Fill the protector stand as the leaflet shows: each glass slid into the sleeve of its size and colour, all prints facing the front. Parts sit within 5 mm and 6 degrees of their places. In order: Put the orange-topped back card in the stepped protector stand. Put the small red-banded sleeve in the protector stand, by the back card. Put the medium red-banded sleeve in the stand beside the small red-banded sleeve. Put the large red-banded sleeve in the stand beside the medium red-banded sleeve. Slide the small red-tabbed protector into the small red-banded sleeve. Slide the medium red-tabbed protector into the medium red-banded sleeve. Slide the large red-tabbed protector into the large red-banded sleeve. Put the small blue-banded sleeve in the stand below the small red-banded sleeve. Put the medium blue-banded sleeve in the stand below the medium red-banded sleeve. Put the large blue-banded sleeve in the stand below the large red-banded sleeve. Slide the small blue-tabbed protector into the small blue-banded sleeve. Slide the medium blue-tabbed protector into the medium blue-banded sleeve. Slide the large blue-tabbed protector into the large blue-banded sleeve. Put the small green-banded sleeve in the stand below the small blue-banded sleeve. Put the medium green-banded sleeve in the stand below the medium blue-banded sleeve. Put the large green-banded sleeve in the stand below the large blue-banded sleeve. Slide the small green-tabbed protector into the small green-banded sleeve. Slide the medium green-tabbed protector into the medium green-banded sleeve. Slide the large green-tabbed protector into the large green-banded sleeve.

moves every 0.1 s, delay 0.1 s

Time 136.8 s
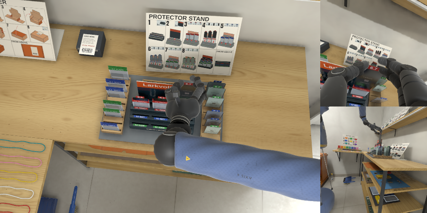C569 R523737364518542589595470494025t500476676i515520677m485526678e597648261

hold
hold
hold
Rt500502499m500494498
hold
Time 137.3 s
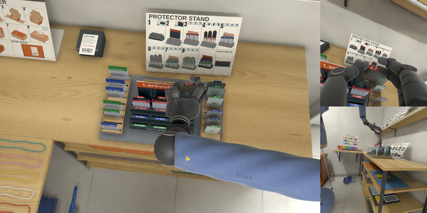C569 R523737364518542589595470494025t500476676i515520677m485526678e597648261

hold
R499504498t500504499e501503502
R499512497t500505499i500499500e500506505
R499522496e498511510
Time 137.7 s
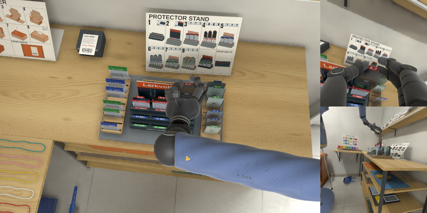C569 R523739363518542589595470494025t500475676i515520677m485526678e596648262

R499532496m500494498e496516515
R498538497e493519518
R498540497e492521519
R499540497t500503499e493522519
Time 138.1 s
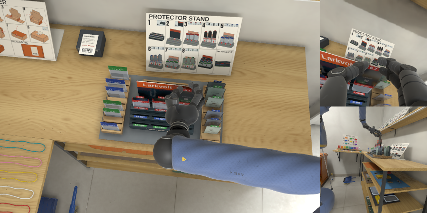C569 R523754362518542589595470495024t500476676i515519677m485526678e592655268

R499538497i500501501m500495499e494522518
R499528497e496518514
R499517498t500502500m500496499e499513509
R499506498t500501500i500499500m500498500e502507504
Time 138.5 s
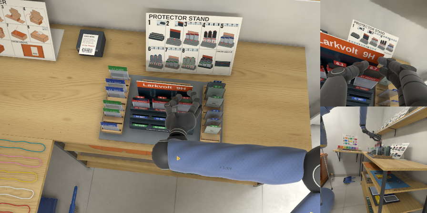C569 R523768362518542589595470495025t500475676i515521678m485526678e589661274

R499501498t500499500i500500499m500501500
Rt500498500i500502499m500502500
Rt500497500i500504500m500503500
Rt500496500i500504500m500503500
